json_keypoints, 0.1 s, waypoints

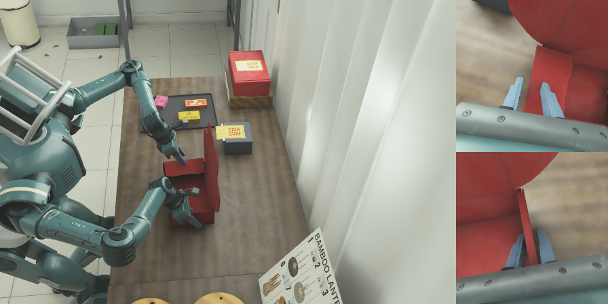R 532 -102 25, 55 -4 -83, 11 -99 12, 22. L 481 138 96, 43 5 -90, 11 -99 0, 33. Base. Camera 536 -1081 1341, 7 71 -71, 100 -6 3
{"right": {"points": [466.0, -97.4, 125.3, 530.0, -81.9, 22.9, 534.5, -123.0, 27.9]}, "left": {"points": [429.0, 131.5, 204.2, 484.2, 111.6, 96.2, 478.2, 164.0, 96.4]}, "base": [0.0, 0.0, 0.000]}

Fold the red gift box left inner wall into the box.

{"right": {"points": [467.2, -97.6, 112.2, 532.6, -83.5, 10.5, 536.6, -124.6, 15.9]}, "left": {"points": [432.1, 130.7, 201.8, 486.1, 110.5, 93.3, 480.2, 163.0, 93.4]}, "base": [-0.1, -0.1, 0.000]}
